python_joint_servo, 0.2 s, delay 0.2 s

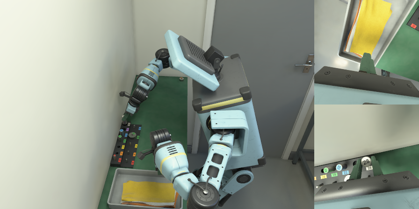R joints 111 35 -104 108 -124 70 -97, 551 -140 82, 49 0 -87, -1 -100 0, 27. L joints 105 78 -80 142 -87 94 -106, 304 309 152, 0 0 -100, 17 -99 0, 0. Torso joints 455. Base. Camera 244 1122 1148, 7 -79 -60, -100 -9 0
right.servo_j([1.937, 0.607, -1.821, 1.889, -2.171, 1.230, -1.692])
right.gripper.move(0.027)
left.servo_j([1.836, 1.367, -1.396, 2.485, -1.516, 1.635, -1.857])
left.gripper.move(0.000)
torso.move(0.455)
base.move(0.000, 0.000, 0.000)

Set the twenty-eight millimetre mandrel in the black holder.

right.servo_j([1.928, 0.606, -1.825, 1.889, -2.184, 1.226, -1.685])
right.gripper.move(0.000)
